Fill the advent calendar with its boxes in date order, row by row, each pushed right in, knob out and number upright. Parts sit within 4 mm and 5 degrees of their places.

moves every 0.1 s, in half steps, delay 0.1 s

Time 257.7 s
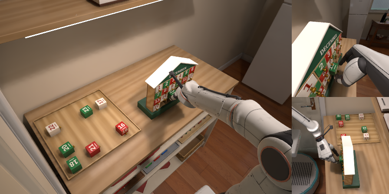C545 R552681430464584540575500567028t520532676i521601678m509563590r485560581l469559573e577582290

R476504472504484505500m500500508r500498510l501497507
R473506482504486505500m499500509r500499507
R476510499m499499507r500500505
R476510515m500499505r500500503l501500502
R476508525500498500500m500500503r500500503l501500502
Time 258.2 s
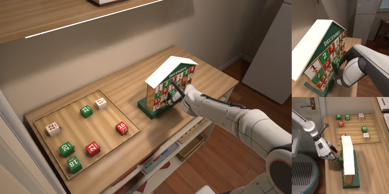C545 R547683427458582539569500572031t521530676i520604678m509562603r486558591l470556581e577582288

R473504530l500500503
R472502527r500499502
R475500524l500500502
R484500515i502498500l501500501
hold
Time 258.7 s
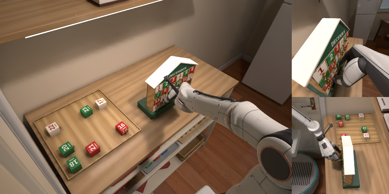C545 R542683432459582539569500572031t521530676i520604678m509562605r486557594l469555584e575582294

R492500507
Ri503498501
R495500504
R502500494i503498501
R507500480500498500500
R500506453498504496500i501497500
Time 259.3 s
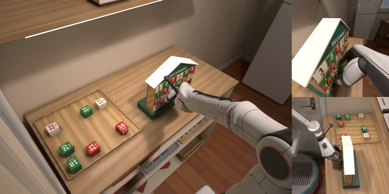C545 R543683431459582539569500573031t521530676i523604679m509562605r486557594l470555584e576582292

R484514425493510492500i499499499
R451522408489510494500i498501499
R421530401488506496500
R400528410491502498500i499501500
R386520422493496500500
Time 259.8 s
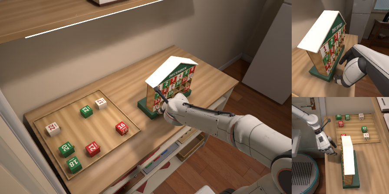C545 R531688409466586537574500567031t521530676i522603678m509562605r486557594l470555584e580582286

R376514432494492501500
R373510440496490502500
R378512446498490503500
R395514454500490503500
R428516469
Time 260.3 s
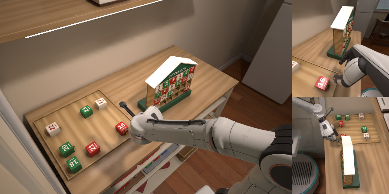C545 R498692393464586535570501571031t521530676i522603678m509562605r486557594l470555584e571582295

R461516486500496500500
R484512495
hold
hold
hold
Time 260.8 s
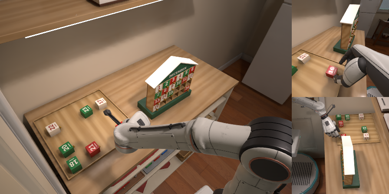C545 R490695390464586535569500573031t521530676i522603678m509562605r486557594l470555584e567582297

hold
R492506507
R482516514
R482528514
R487532510500502500500
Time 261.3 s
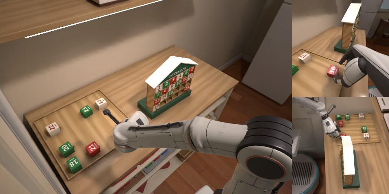C545 R488697392463586534569500573031t521530676i522603678m509562605r486557594l470555584e563583300

R496530505
R500526500500500500500
R503514500
R503504500
hold
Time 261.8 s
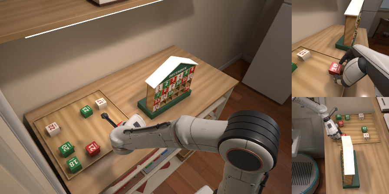C545 R487704393464586535569500572031t521530676i522603678m509562605r486557594l470555584e558584303

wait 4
R503498500
hold
hold
R502498501
hold
Rt500504500i499496500
hold
Rt500504500i500495500
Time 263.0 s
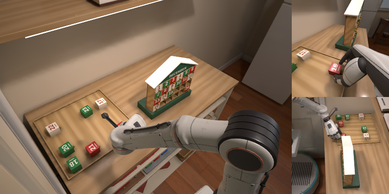C545 R487704393464587535569500572027t521533676i521601678m509562605r486557594l470555584e558584303

Rt500503500i500495500
Rt500503500i500495500
Rt500503500i500499500
Rt501507499i501491498m500500499r500500498l500500499
Rt501516496i502482495m500500496r500500496l501500496
Rt502524493i504474492m500500495r500500496
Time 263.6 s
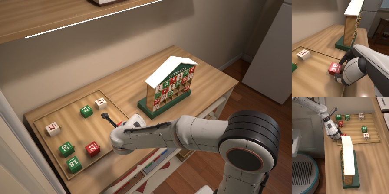C545 R487704393464587535569500572022t521536676i522597678m509562604r486557593l470555584e558584303

Rm500500495r500500496l501501496
R503490500t502524494i503475493m500500496r500500496l501501496
R503476500m500500496r500501496
R514464501497500500500m500500496r500501496l500501497
R534460505496500499500t502525493m500500496r500501496l500501497
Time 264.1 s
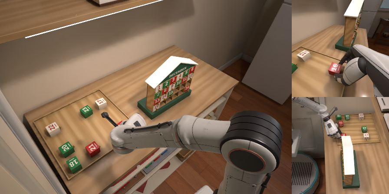C545 R487701393464587534569500572020t521537676i521596678m509562596r486557586l470557577e562583301

R563460510494502498500m500500496r500501496l500501497
R592464514492506497500m500500496r500501496l500501497
R614466518492510497500
R624470518494512495500m500502498r499502498l500501499
R624476521495510494500
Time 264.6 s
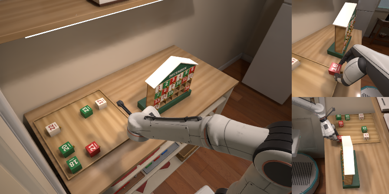C545 R509691396467589530572504569020t521537676i521596678m509562591r486558580l469559573e578582290

R621480528495510494500
R620482540498512493500m500500499r500502499
R618482553501510496500
R608482569504508495500
R599480581507506498500
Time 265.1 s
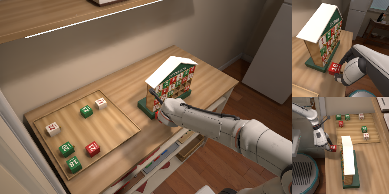C545 R542686406471591530577504563021t521537676i521596678m509564589r486561579l469559572e581583281

R586482589508504499500
R580482597510502500500
R565484594513500502500
R549486584514498505500
R528490566512496504500
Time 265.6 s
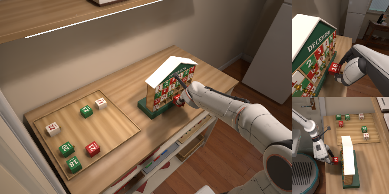C545 R562682430469588536577501564021t521537676i521596678m509564589r486561579l469559572e576582292

R511494548509496504500
R500496527
R500496510504500501500
R499496502
hold
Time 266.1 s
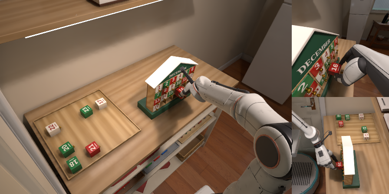C545 R565681439466585539575500566021t521537676i521596678m509564589r486561579l469559572e575582297

hold
hold
hold
R498500499
hold
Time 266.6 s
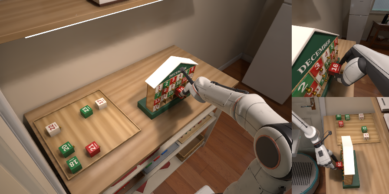C545 R564681439466585539575500566021t521537676i521596678m509564589r486561579l469559572e575582297

hold
hold
R498498499498502499500
R494498501497502498500
R491498506
R491500508498500499500
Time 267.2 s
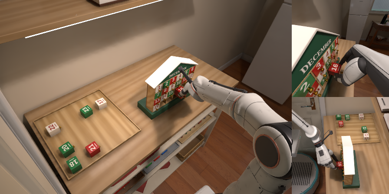C545 R563681440467586539576500565021t521537676i521596678m509564589r486561579l469559572e575582298

R490502510500502500500
R491502508500504500500
R494500505500504500500
hold
hold
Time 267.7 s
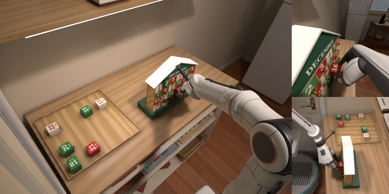C545 R562681441468587539578500563021t519537676i521596678m509564589r486561579l469559572e575582300

hold
R490504510500502500500t504527493i505473492
R484506518i505472492
R479506522
R481504518t505527492
R487502510
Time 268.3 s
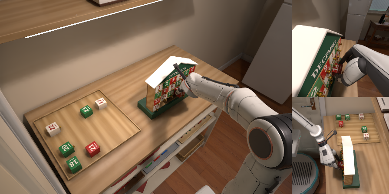C545 R560681444469587539578500562021t518537676i522596678m509564589r486561579l469559572e574582304

R490504507502500501500
hold
Rt508526493
R494504505t506520495i503478494
R496502502t502507499i501493499
R501502498t500499500i500501500
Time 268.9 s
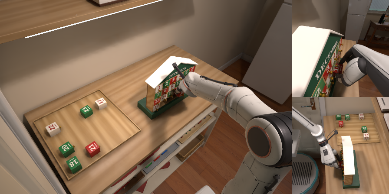C545 R559681444469586539579500562021t518538676i522596678m509564589r486561579l469559572e574583304

R502502497t500499500i500501500
R505502494t500498500i500501500
R511500488502498504500t500498500i500501500
R518500483504494508500t500494500i500505500m500499503r500499502l500499502
R524502481505488514500t502489501i500512500m500499508l500499504
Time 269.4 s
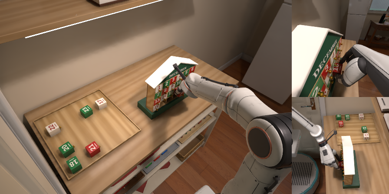C545 R561682443466585540578501563025t517535676i522600678m509564589r486561579l469559573e575582301

R526502485507486518500t503484501i500515500m500498510r500497508l500498504
R522502491507488518500t503487501i500512500m500499510r500498505l501498508
R513500500506492512500t502492500m500500508r500496506
R508500503504494508500i500502500r500498505l500501504
R508500503502496507500l501500502
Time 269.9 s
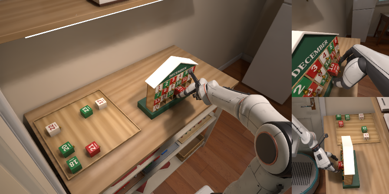C545 R565682441452578540570507571050t521517677i521617678m509562603r486556588l469556582e576582298

R507498500502496504500m500500501r500500503
R506498499502496504500r500501502l501499501
R504500501r500501502l500499501
R504500501502498504500
R504500501502496504500
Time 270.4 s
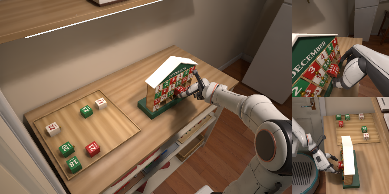C545 R566682441448575540568508573051t521516677i521617678m509562605r486557593l470556584e576582299

R506500499502496507500
R506500502502496507500
R506500502504494508500
R510502503504492511500
R514502505506490515500
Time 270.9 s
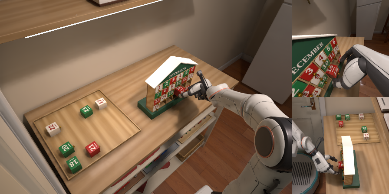C545 R567682442442571539564511576051t521516677i521617678m509562605r486557593l469555584e577582301

R518502509510486517500
R526504512512480524500
R534508515514476531500
R538510516516474535500
R536510515517474538500
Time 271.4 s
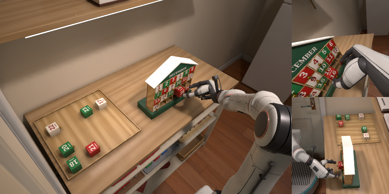C545 R573683445422553534548515587051t521516677i521617678m509562605r486557593l469555584e585586317

R534510515515476536500
R525510514513480530500
R508510516507486520500
R494508515504492511500
R491504508502498504500
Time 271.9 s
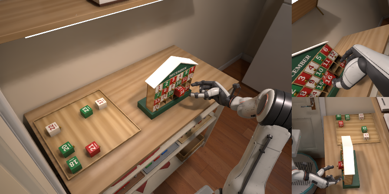C545 R578684449407527523527514595051t521516677i521617678m509562605r486557593l469555584e597595335

hold
hold
hold
R498498499
hold
R498496499
